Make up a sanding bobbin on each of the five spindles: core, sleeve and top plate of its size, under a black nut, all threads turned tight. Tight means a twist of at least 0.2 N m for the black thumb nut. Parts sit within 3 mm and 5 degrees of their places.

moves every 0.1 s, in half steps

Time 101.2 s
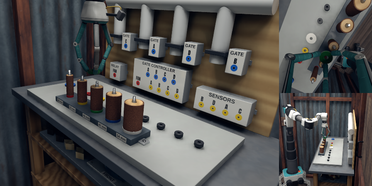C520 R467544424500600501431501427035t500478699i521513699m478513699e507471341

R518510454
R510508473
hold
hold
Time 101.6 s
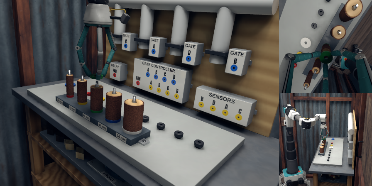C520 R470546418500600500431500427035t500478699i521513699m478513699e507469334

hold
R497498500
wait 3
R498502497
R499506498
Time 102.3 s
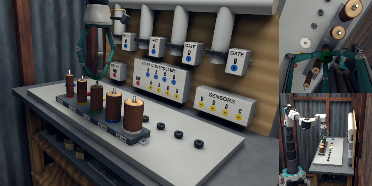C520 R470546418500600500431500427035t500478699i521513699m478513699e507469334

R498514497i491496498m510496497
R499520498
R496524498
R497526500
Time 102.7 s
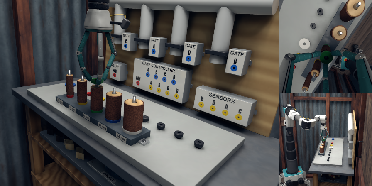C520 R471550418500600500431500427035t500478699i522513699m478513699e507469334

R496522498
R497516500
hold
hold
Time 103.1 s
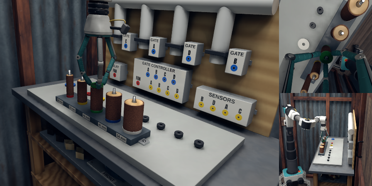C520 R471552418500600500431500427035t500478699i522513699m478513699e507470334

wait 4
R496500498
hold
hold
R499498498t500503499i495498499m505498499
R499496498t500501500i500500501m500500501
R497486500t500499500i501501500m499501500
R496474501t500498500i501501500m499501500
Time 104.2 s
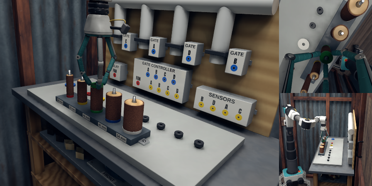C520 R471552418500600500431500427038t500478699i523514700m477514700e507470334

R495454514t500497500i502501499m498501499
R494442529t500497500i502501500e502488523
R492464563t500492500i505503500m495503500
R489498590i504502500m496501500
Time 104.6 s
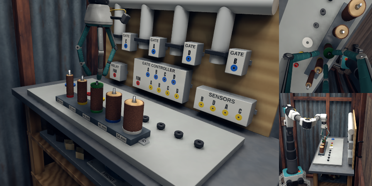C520 R470545422500600500431501427045t500473699i525515699m475515699e507469338

R488538605t500495500
R489562607
R489578600
R489584593
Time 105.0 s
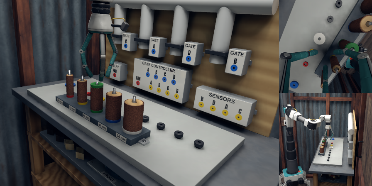C520 R469553440500600499431500427052t500468699i528517699m472516699e505477356

R489584580
R490578567
R493562548
R495548531
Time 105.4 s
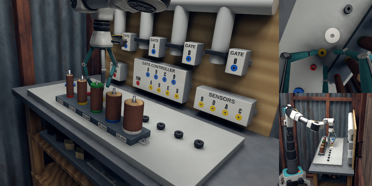C520 R468567452500600499431500427052t500468699i528517699m472516699e500484367

R496530515
R496516508
hold
R497500500
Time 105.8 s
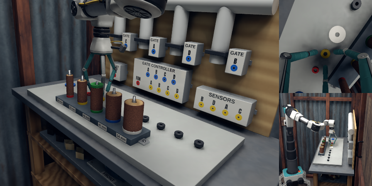C520 R467571454500600500431500427052t500468699i528517699m472516699e499487369

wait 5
R499496498
hold
hold
R496508498t500501500i499499500m501500500
R496522498t500505499i493496499m507497499
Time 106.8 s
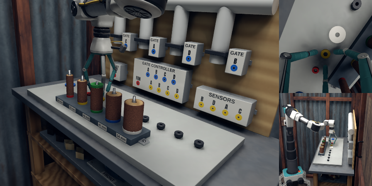C520 R468572454500600500431500427052t500468699i528517699m472516699e499487369

R496534498t500502500i499499500m501500500
R499534498t500503500i497498500m503498500
R499526498t500499501i502501501m498501501
R498518497
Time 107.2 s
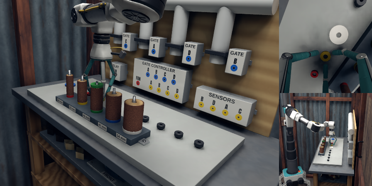C520 R467577454500600500431500427044t500472699i525514699m475514699e498489369

hold
R497502500t500499500
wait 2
R497500500
hold
Rt500505500i496497500m504497500
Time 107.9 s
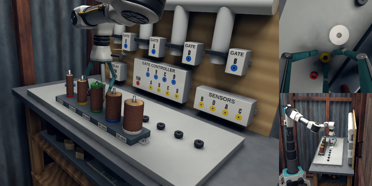C520 R468578454500600500431500427047t500470700i526515700m475515699e498489369

hold
Rt500505500m504497500
Rt500505500i496498500m504497500
Rt500505500i496498500m504498500
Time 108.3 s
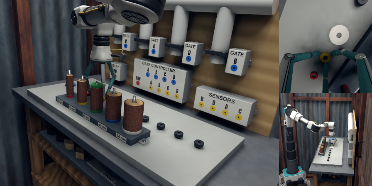C520 R468578454500600500431500427037t500476700i523513699m479512699e498489369

Rt500505500i496498500m504498500
Rt500506500i496498500m504498500
Rt500501500i496498500m504497500
Rt500502499i497498499m503498499
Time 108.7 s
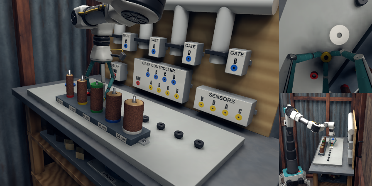C520 R468578454500600500431500427030t500480700i520512700m481511700e498489369

Rt500506497i492495497m508495497
R497494500t500508497i491495497m509495497
R497484500
R496462495
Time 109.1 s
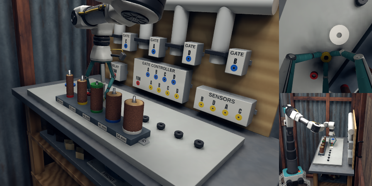C520 R467578454500600500431500427028t500481699i519511699m482511699e498489369

R493434490t500506499
R486410478
R478392464e521450472
R472384449
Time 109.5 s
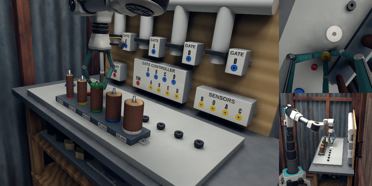C520 R466566452500600501431501427028t500481699i519511699m482511699e500484367

R464386434
R460400425
R456418423
R459444428
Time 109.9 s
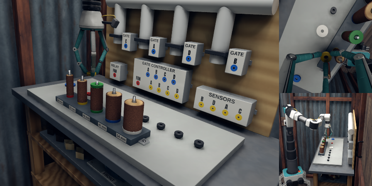C520 R460549441501600501431501427028t500481699i519511699m482511699e504477360

R466470440
R475492456
R485502473
R491502487498500501500
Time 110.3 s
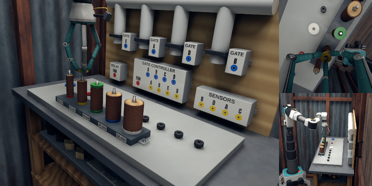C520 R456545432501600501431501427028t500481699i519511699m482511699e505475355

hold
hold
hold
R497502500
R497506500
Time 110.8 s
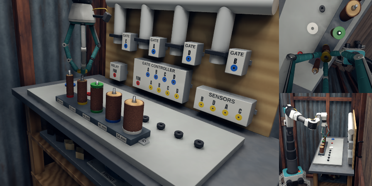C520 R456546432500600500431500428028t500481699i519511699m482511699e505475355

R497514500
R497520500
R497526500
R496526498i491497497m508494497
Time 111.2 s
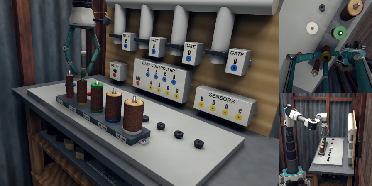C520 R456549432500600500431500428028t500481699i519511699m482511699e505476355

R496522498
R496514498
R496508498
Ri493495498m509495497
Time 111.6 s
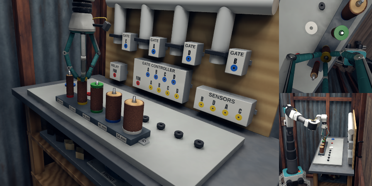C520 R455552432500600500431500428028t500481699i518512699m482510699e504478355

R497500500
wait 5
R497500500
hold
hold
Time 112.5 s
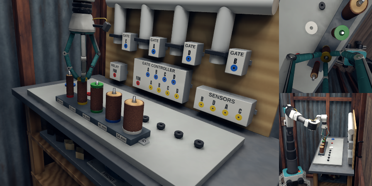C520 R455553432500600500431500428028t500481699i519511699m482511699e504478355

R497498500t500503499i496498499m504497499
R497494500t500499500i499500500m500500501
R497486500i501500500m499500500
R497474502t500498500i501501500m499501500
R496456515t500498500i502501500m498501499
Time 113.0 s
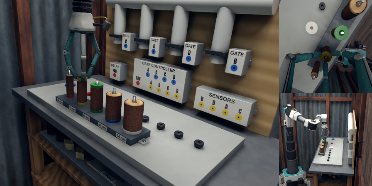C520 R455551432500600500431500428032t500480699i521512699m481511699e505477355

R494446532t500497500i502501500m498501500
R495464564t500493500i505503500m495503500
R492498588i503502500
R493534602t500495500e473522582
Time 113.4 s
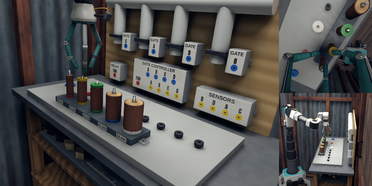C520 R455546441500600500431500427043t500473699i525514699m476514699e503477363

R492560600
R492578593m499500500
R493586585
R495586574
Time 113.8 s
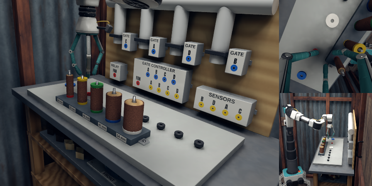C520 R454557457500600499431499427045t500471699i525514699m475514699e497483377

R495578561
R495562544
R496548528
R497530517
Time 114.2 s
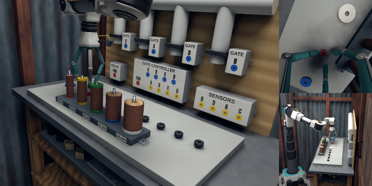C520 R454569466500600499431499427045t500471699i525514699m475514699e492489383

R499516508
hold
hold
hold
